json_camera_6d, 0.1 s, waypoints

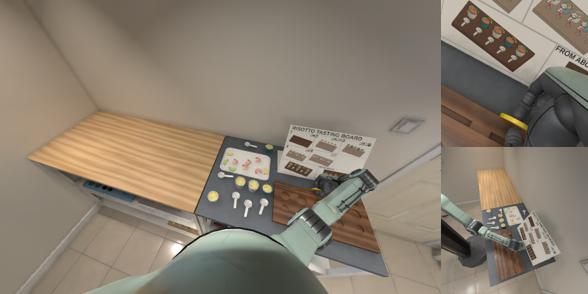R 536 251 823, -25 81 54, 28 -47 83, 5, tips 23 38 127, 24 72 130, 8 52 82, -13 49 73. Base. Camera 787, 0 -68 -73
{"arm": {"position": [0.536, 0.251, 0.823], "rotation": [-0.928, -0.356, 0.109, 0.280, -0.474, 0.835], "gripper": 0.005, "thumb": [0.023, 0.038, 0.127], "index": [0.024, 0.072, 0.130], "middle": [0.008, 0.052, 0.082], "ring": [-0.013, 0.049, 0.073]}, "base": [0.000, 0.000, 0.000]}

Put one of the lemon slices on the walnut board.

{"arm": {"position": [0.535, 0.253, 0.822], "rotation": [-0.928, -0.355, 0.108, 0.280, -0.478, 0.833], "gripper": 0.005, "thumb": [0.023, 0.039, 0.128], "index": [0.025, 0.070, 0.129], "middle": [0.008, 0.052, 0.082], "ring": [-0.013, 0.049, 0.074]}, "base": [0.000, 0.000, 0.000]}
